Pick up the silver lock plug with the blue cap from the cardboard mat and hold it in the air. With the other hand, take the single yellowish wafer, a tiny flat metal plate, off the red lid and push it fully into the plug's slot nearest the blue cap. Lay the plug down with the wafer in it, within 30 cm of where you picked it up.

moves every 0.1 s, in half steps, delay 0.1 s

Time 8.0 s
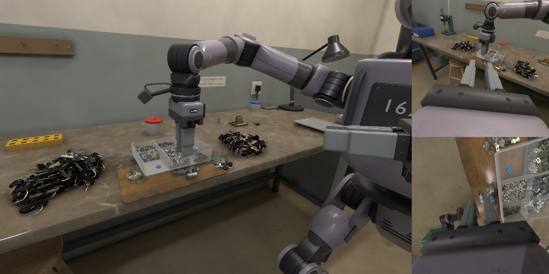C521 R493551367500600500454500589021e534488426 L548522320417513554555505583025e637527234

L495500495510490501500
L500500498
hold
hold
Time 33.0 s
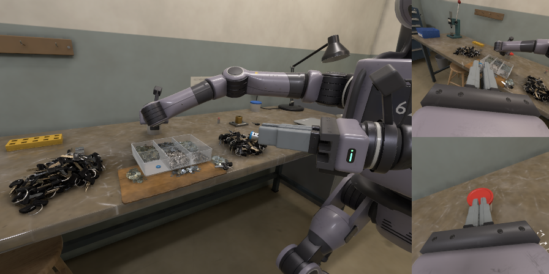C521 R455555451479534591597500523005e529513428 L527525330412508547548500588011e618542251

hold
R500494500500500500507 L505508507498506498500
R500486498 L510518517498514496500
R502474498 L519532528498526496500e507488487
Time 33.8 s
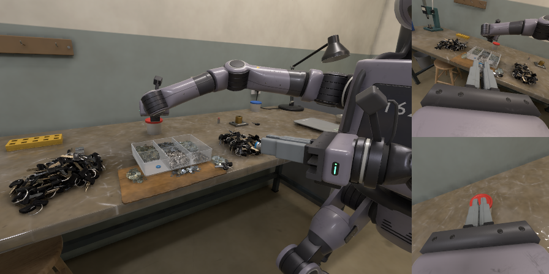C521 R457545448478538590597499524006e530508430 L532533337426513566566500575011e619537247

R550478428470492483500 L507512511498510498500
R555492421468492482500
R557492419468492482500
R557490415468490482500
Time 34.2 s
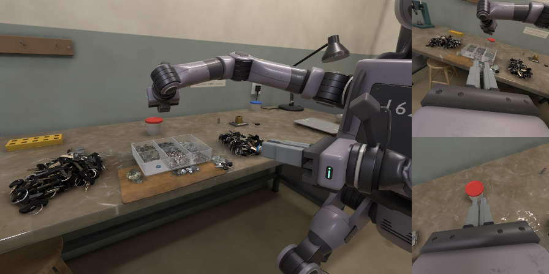C521 R467540433478558579595494531006e533501436 L534535339430514570571500571011e619533246

R559490415467490480500e508468501
R559490415467490480500e509456495
R558488413465490480500e509456493
R558490413465490480500e509466493
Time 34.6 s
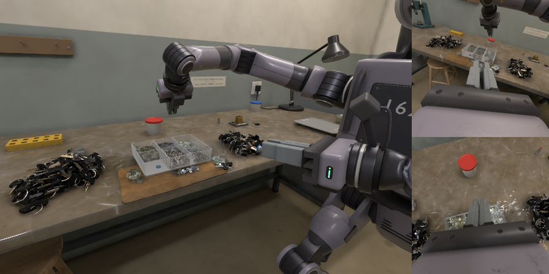C521 R479537415482577561591490540006e535495437 L534535339430514570570500571011e619533246

R559490415468492482500e507472491
R559488415468490482500e507474491
R558486413466490482500e505480493
R560486412465490480500
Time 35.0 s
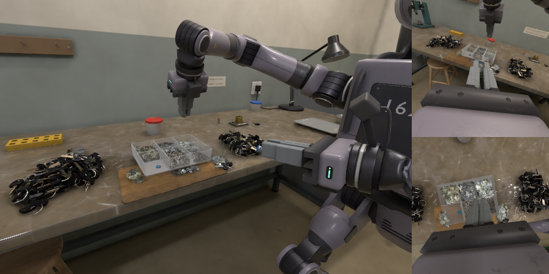C521 R491534398489591541586489549006e537488436 L534535339430514570570500571011e619533246

R560486412465490480500
R560486412467490480500
R560484410468490482500
R560482412468490482500
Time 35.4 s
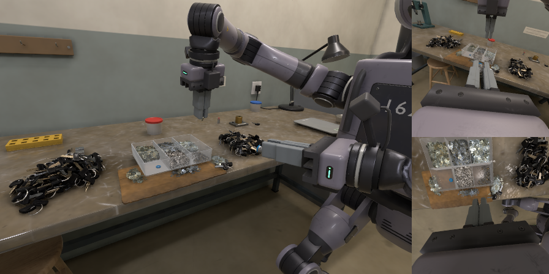C521 R504531379500598517581490558006e536487434 L534535339430514570570500571011e619533246

R560482414466490482500
R561482414465490480500e496498486
R560482412468490482500e496498482
R560482412468490482500e494502481
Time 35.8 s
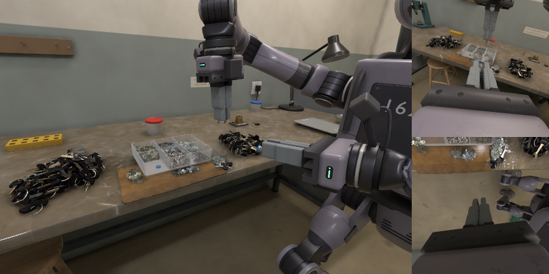C521 R516527361513599494575494565006e535487430 L534535339430514570570500571011e619533246

R559486417468490482500
R545502438476492487500
R533522458487496493500
R519530476494498497500
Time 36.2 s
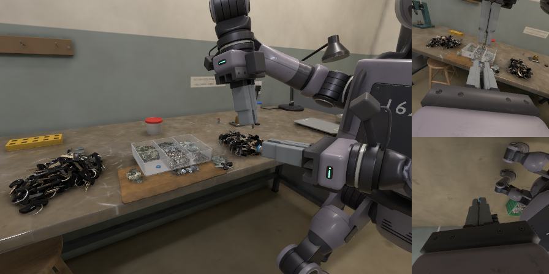C521 R527526346524594477571499570006e534488427 L534535339430514570570500571011e619533246

R513526486
R507518493500500500500
R504512498
hold
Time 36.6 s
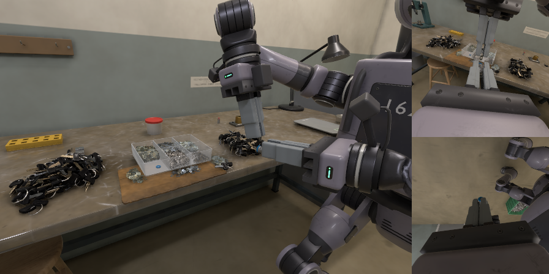C521 R530530343524594475571500571006e533490426 L534535339430514570570500571011e619533246

R500504500
hold
R500500500
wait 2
R502500500
R504502498498500500500
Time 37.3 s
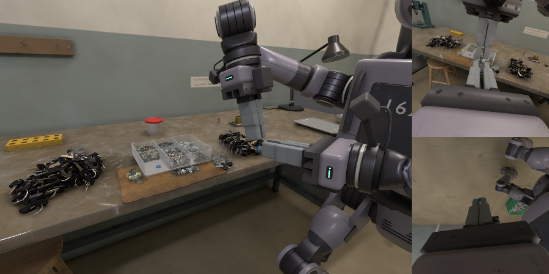C521 R530531343524594476571500571006e533490426 L534535339430514570570500571011e619533246

R504504498
R502506498498500500500
R502506498
hold
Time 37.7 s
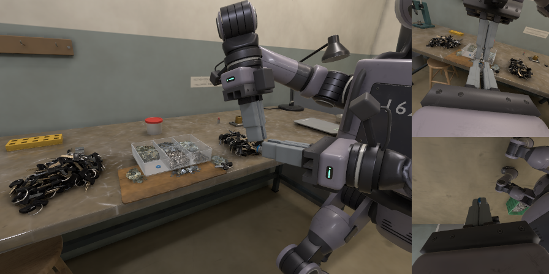C521 R531532343524594475571501571006e533491426 L534535339430514570570500571011e619533246

R500502500
hold
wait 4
R500502502
hold
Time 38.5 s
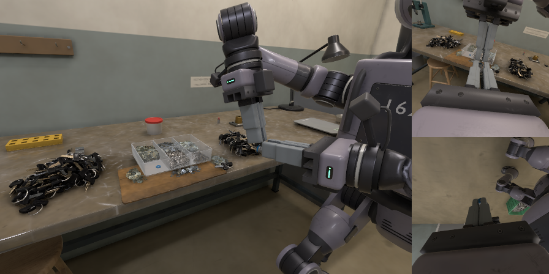C521 R531532343524594475571501571006e533491426 L534535339430514570570500571011e619533246

R500502500
R500502500
hold
R500502500
hold
R500502500
R500502500
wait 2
R500502500
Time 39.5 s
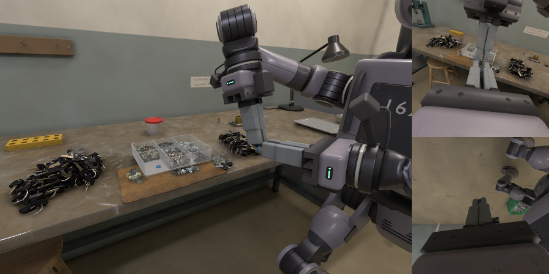C521 R531533343524594474571501571006e533491426 L534535339430514570570500571011e619533246

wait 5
R500500500498500500500
hold
R500500500
hold
hold
R500502498
hold
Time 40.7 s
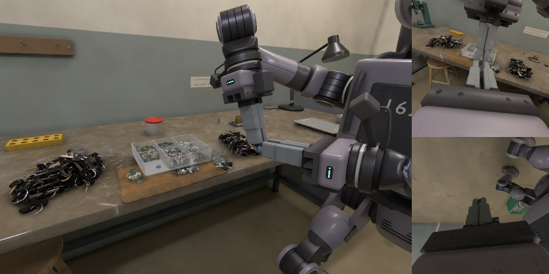C521 R531533343524593474571502571006e533491427 L534535339430514570570500571011e619533246

R500504500
hold
hold
hold
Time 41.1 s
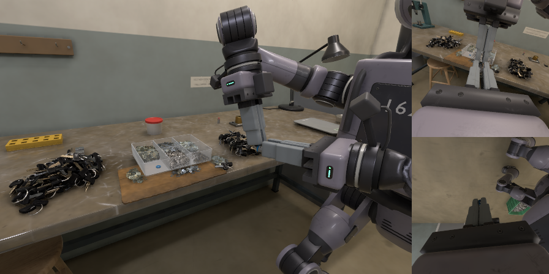C521 R531533343524593474571502571006e533491427 L534535339430514570570500571011e619533246

hold
hold
R500502500
hold
R500504500
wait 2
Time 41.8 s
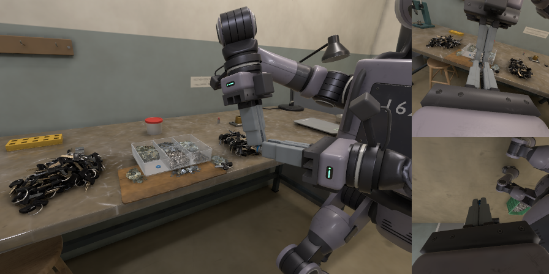C521 R531534343524593474571502571006e533492427 L534535339430514570570500571011e619533246

hold
hold
R500500500500500500510
R500500500500500500505
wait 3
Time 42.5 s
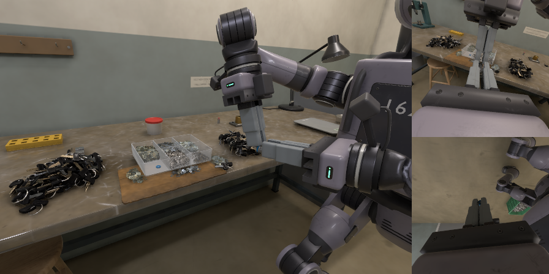C521 R531534343524593474571502571016e533492427 L534535339430514570570500571011e619533246

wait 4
R500498500500500500489
R500496500502500502500
R500496500514500515500
R498498500525502525500
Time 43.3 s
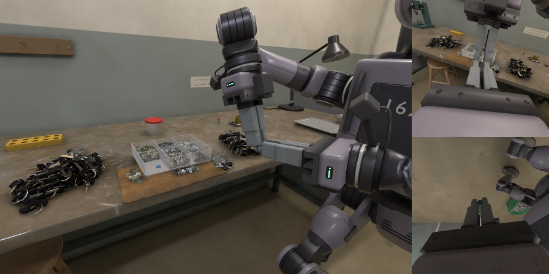C521 R531534343524594474571502571011e533491427 L534535339430514570570500571011e619533246

R498496500532502533500
R498496502534502534500
R498494502536500536500
R498494502534500532500
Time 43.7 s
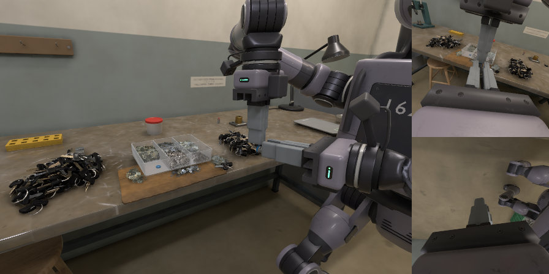C521 R530533343503600494571502570000e534483417 L534535339430514570570500571011e619533246

R498494502527502527500
R498496500518502520500
R500500500511500511500
R500504500
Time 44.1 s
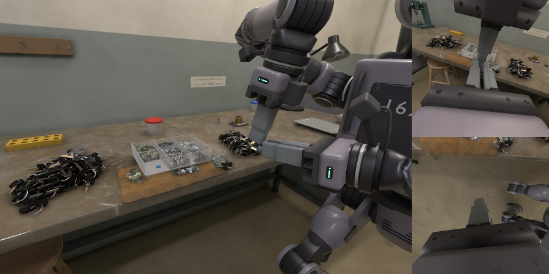C521 R530532343484598514571501570000e537477407 L534535339430514570570500571011e619533246

R500506502
R500506500
R500506500
R500506500
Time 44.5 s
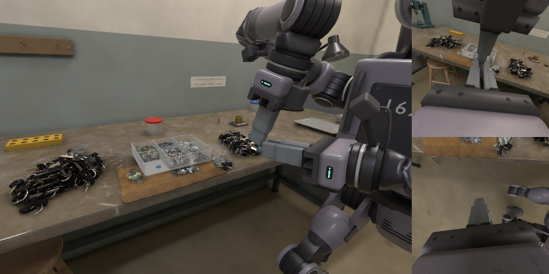C521 R530533343482597516571501570000e537477406 L534535339430514570570500571011e619533246

hold
hold
hold
R498492502
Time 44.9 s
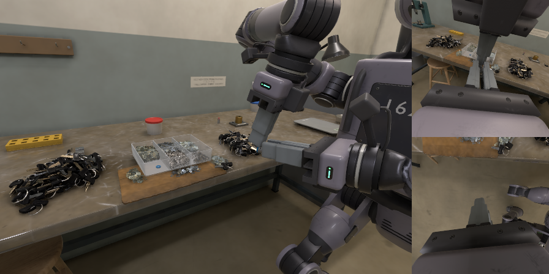C521 R530534343482597516571501570000e537477406 L534535339430514570570500571011e619533246

R496482504
R491468511
R487458524 L500502502
R476464553 L491508511
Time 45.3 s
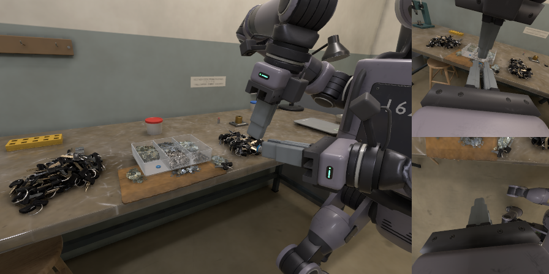C521 R529529345482597516571501570000e538476407 L534535339430514570570500571011e619533246

R467476578 L479516525500502500500
R459486593 L463526543
R461488595 L452536554502502500500
R461488595 L449540560
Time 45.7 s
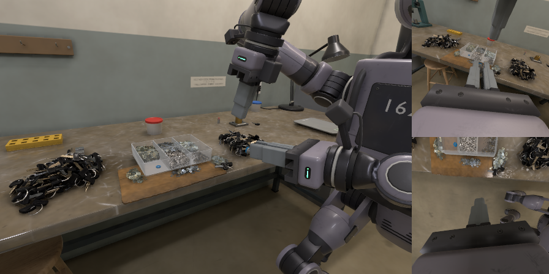C521 R522524361482597516571501571000e538477421 L528539345431514571571500570011e615535251

R462488591 L449542560
R469490576e519508562 L447540561500502500500
R478492555e521496544 L447542561502502500500
R486494536e515496526 L447540561
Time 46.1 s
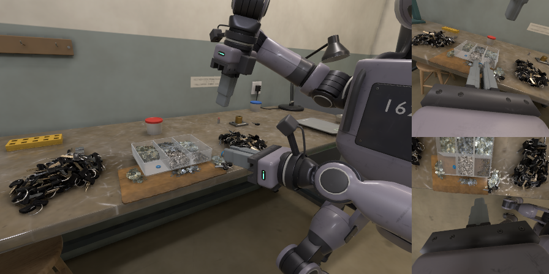C521 R515522378482597516571502571000e541481437 L517547358432513572572499569011e605539265

R491496523 L449544560502502500500
L452548556
R498500502 L459554547
L475552527
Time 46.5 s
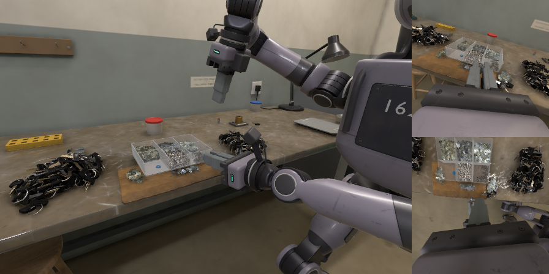C521 R513521383482597516571501571000e543481442 L507557370433512573573498568011e597537281

L489548509
L498538500
L502528500
L502518500
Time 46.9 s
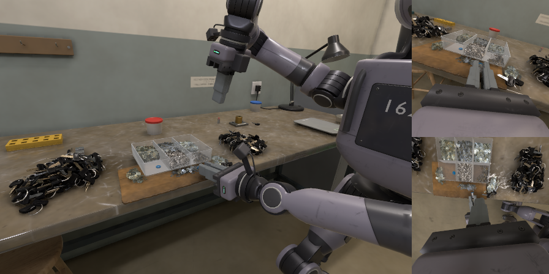C521 R513521383482597516571501571000e543481442 L505566373432512573573498568011e596539289

L500512498
L500508500
L500508502
hold
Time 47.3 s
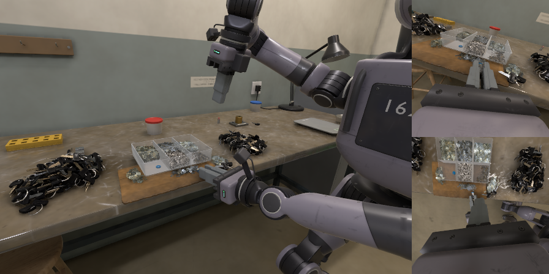C521 R513521382482597516571501571000e543481442 L505568373432511573573499568011e596541290

hold
L500508500
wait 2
L500506500498500498519
L500504500
L500502500
hold
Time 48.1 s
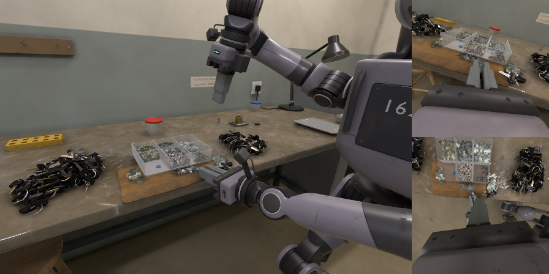C521 R513521382482597516571501571000e543481442 L505568373432511573573499568011e596541290

hold
hold
hold
hold
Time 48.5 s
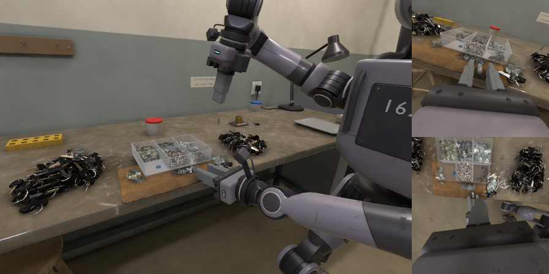C521 R513521382482597516571501571000e543481442 L505568373432512573573499568030e596540290

hold
L504500496
L509494489
L518480480
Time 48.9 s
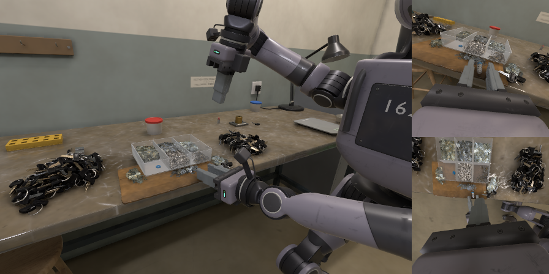C521 R513521383482597516571501571000e543481442 L505568372432512573573499568030e596541289

L527464473
L536438462
L539418457
L534422462e517476438
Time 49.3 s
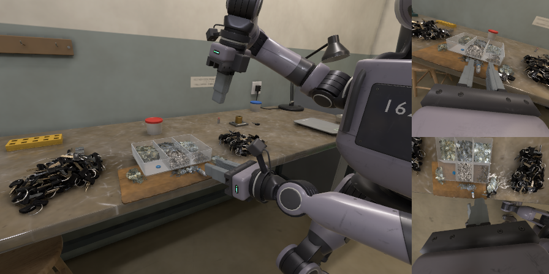C521 R513521383482597516571501571000e543481442 L511558366432512572573499568030e599542279

L527442473
L518464482
L511476489
L504488496
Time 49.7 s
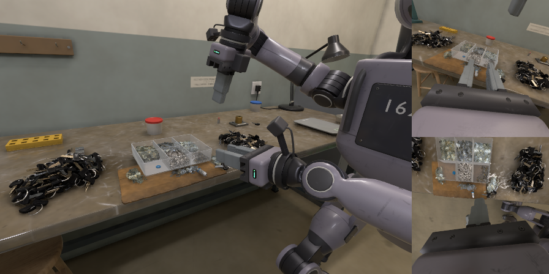C521 R513521382482597516571501571000e543481442 L516547360432513572573499568030e603538268

hold
L500500500
hold
hold
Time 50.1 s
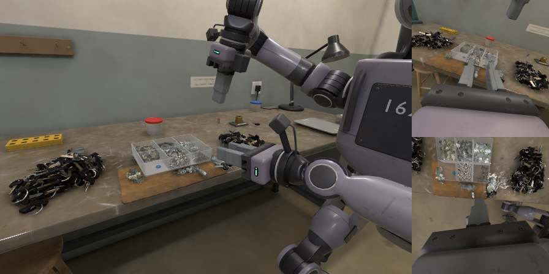C521 R513521382482597516571501571000e543481442 L517546360432512573573498568030e603537267

hold
hold
hold
hold
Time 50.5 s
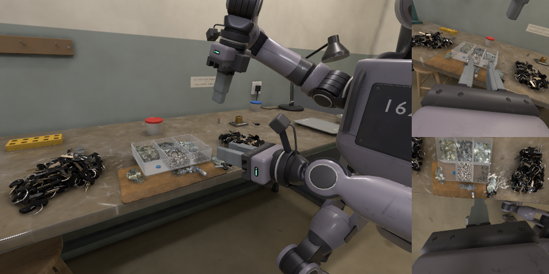C521 R513521382482597516571501571000e543481442 L517546360432512573573498568030e603537267

done
